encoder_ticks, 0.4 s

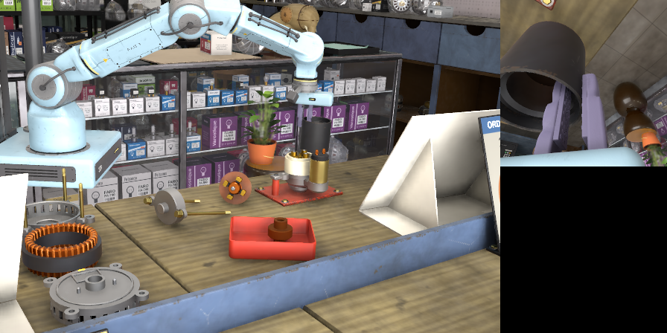R joints 8 57 30 61 -50 81 -84, 718 56 154, -1 0 -100, -98 18 1, 12. Torso joints 582. Base. Camera 615 -1600 527, -2 96 -29, 100 3 3
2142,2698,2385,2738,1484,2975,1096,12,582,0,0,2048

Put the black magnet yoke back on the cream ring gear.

2238,2617,2392,2819,1505,2968,1033,0,582,0,0,2048
